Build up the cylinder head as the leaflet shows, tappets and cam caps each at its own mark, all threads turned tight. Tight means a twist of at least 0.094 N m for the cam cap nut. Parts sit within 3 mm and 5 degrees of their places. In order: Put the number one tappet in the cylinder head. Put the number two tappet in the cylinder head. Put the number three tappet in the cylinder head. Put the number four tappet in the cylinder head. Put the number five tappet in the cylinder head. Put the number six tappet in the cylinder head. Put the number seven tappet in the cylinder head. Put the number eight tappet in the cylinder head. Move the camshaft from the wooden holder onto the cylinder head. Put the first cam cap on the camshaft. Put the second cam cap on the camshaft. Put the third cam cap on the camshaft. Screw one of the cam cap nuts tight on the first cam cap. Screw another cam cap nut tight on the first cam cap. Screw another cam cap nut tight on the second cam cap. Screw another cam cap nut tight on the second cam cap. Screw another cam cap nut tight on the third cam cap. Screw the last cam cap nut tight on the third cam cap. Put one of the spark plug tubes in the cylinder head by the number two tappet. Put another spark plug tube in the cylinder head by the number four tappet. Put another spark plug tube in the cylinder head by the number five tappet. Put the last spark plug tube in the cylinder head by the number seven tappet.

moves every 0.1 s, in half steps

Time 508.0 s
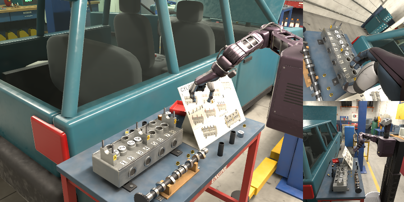C524 R549611511499600501401499514042t513512605i520567605m505566606r492534555l482532550e622558553

B545467501
B550464501
B554461501
B556459502
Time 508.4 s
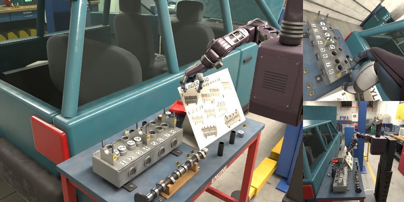C524 R543611536499600500401499513042t513512605i520567605m505566606r492534555l482532550e616558576

B559457502
B559457502
B560457501
B559458501
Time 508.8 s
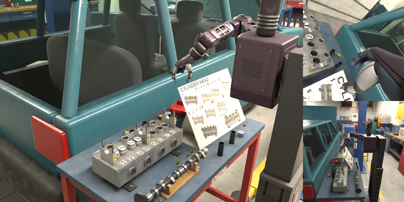C524 R535611566499600500401499513042t513512605i520567605m505566606r492534555l482532550e608558606

B556460501
B552462502
B549464502
B544468501
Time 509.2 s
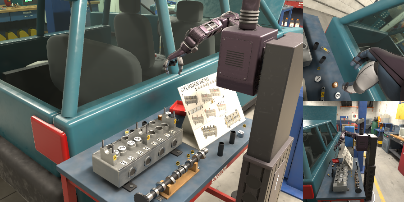C524 R528611591499600500401499512042t513512605i520567605m505566606r492534555l482532550e600558632

B538472501
B532477501
B525482501
B517488500
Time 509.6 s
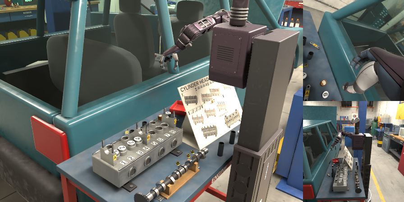C524 R524611606500600500401500512042t513512605i520567605m505566606r492534555l482532550e595558649

B509493500
hold
hold
hold
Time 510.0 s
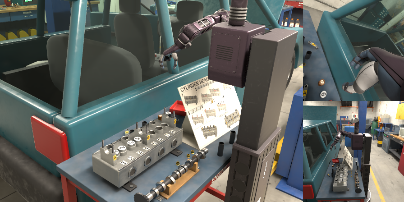C524 R523611607499600500401499512042t513512605i520567605m505566606r492534555l482532550e595558651

hold
hold
hold
hold
hold
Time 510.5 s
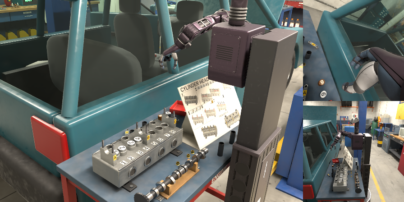C524 R523611607499600500401499512042t513512605i520567605m505566606r492534555l482532550e595558651

R502528502500496500500
R502560506500494500500
R506594512500490500500
R506608516500490500500
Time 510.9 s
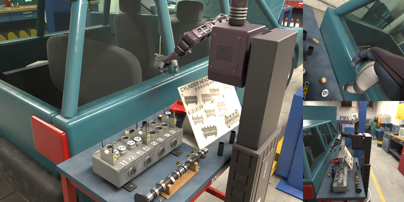C524 R524620608500600500400500509042t513512605i520567605m505566606r492534555l482532550e597565652

R506618516500488500500e516562498
R506618516500488500500e514558496
R506618516500486500500e508556492
R506620518500486500500e506558490
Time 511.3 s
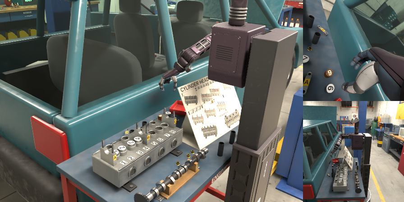C524 R525646612500600500400500499042t513512605i520567605m505566606r492534555l482532550e599576651

R508620518502488500500e500558488
R506616516502488500500
R506602510500490500500
R502580508500494500500
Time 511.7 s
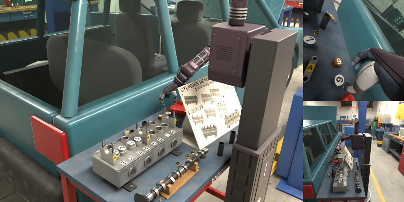C524 R526667615500600500400500492042t513512605i520567605m505566606r492534555l482532550e598587649

R502546502
R500518500
hold
hold
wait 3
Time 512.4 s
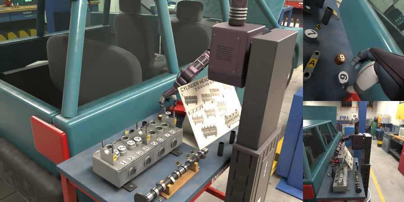C524 R526671616500600500400500491042t513512605i520567605m505566606r492534555l482532550e598591647

R498498498
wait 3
R500518498
R500534498
R502546498500498500500
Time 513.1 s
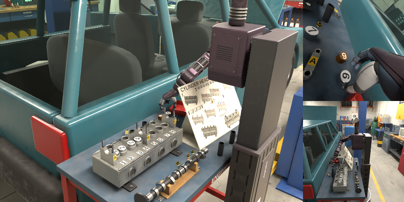C524 R526675616500600500400500491042t513512605i520567605m505566606r492534555l482532550e597593647

R500540498
R502528498
hold
hold
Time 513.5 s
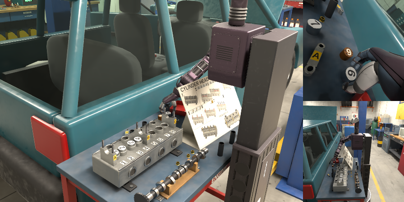C524 R526680616500600500400500491042t513512605i520567605m505566606r492534555l482532550e597596645

hold
Rt500505500i500495500m500495500
hold
Rt500505500i500495500m500494500
Rt500504500i500495500m500494500
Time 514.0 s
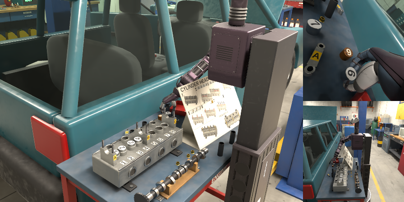C524 R526680616500600500400500491033t513516605i520562605m505561606r492534555l482532550e597596645

Rt500504500i500495500m500494500
Rt500504500i500495500m500494500
Rt500505500i500495500m500494500
Rt500501500i500499500m500499500
Rt500507498i500497499m500497498
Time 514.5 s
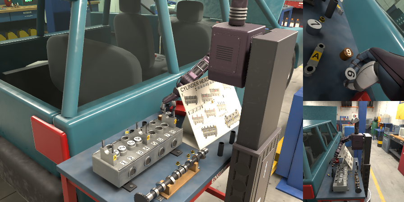C524 R526680616500600500400500491026t513518605i520557606m505555606r492534555l482532550e597596645

Rt501514496i499495498m500495497r500500498l501501498
Rt501517496i499493498m500493497
Rt501515496r500500497
R498486498t501515496i499492498m500492497l500500498
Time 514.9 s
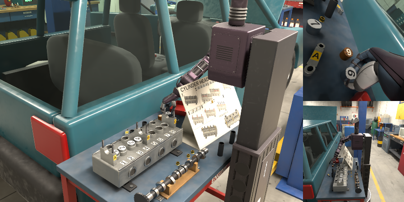C524 R526680616500600500400500491024t513520604i520557605m505556605r492534553l483533548e597596645

R496460496r500500498l500500498
R490432488500502500500r500500498e498458516
R480412478500506500500r500500498l500500498e490454516
R467408461500512500500e474464510
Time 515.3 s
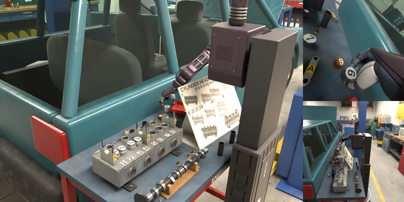C524 R524667613500600500400500493024t513520604i520557605m505556605r492534551l482533546e596590647

R453414449500518500500r500500498l500501498e456478501
R445420441500520500500
R441424437500520500500
R439426435500520500500r500501498l500501499
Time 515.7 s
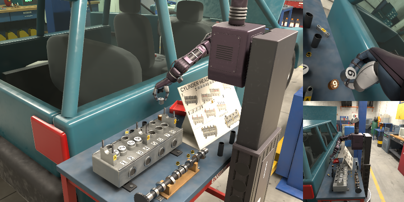C524 R515654604500600500400500504023t513520604i520557605m505556605r492534549l482534544e586587646

R439426433500520500500
R441426435500520500500e408482471
R441426435500520500500e403464466
R447434443500518500500e407446464
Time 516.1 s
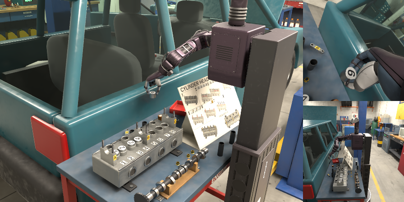C524 R503638591500600500402500519023t513520604i520557605m505556605r492535548l482535543e569584641

R457446453500516500500r499501499e421436467
R472466470500510500500e448452475
R486482484e474476486
Re490490494
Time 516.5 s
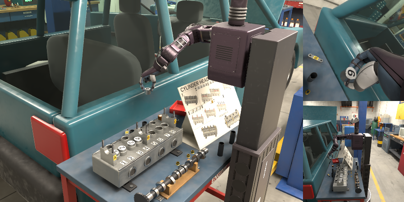C524 R498632586500600500403500525023t513520604i520557605m505556605r491535547l482535543e558575636

hold
hold
hold
B495504500
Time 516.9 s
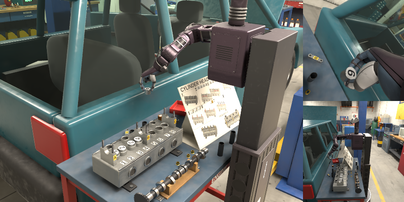C524 R498632586500600499403500525023t513520604i520557605m505556605r491535547l482535543e558574636

B487510500
B476518499
B468524499
B459531499
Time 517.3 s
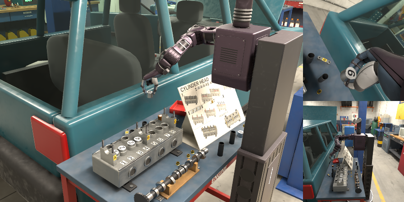C524 R501632573500600499403500525023t513520604i520557605m505556605r491535547l482535543e560574626

R502498492502500500500 B454535499
B448539499
B446541498
R500498498 B445541498
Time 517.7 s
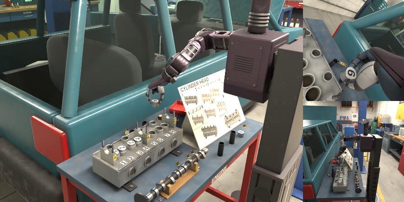C524 R508632547500600500403500526023t513520604i520557605m505556605r491535547l482535543e566574600

B447540499
B448539499
B453536499
B458531499
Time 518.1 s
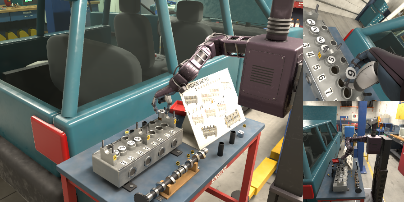C524 R513632525500600500403500526023t513520604i520557605m505556605r491535547l482535543e573574575

B466525499
B475518499
B486511500
hold
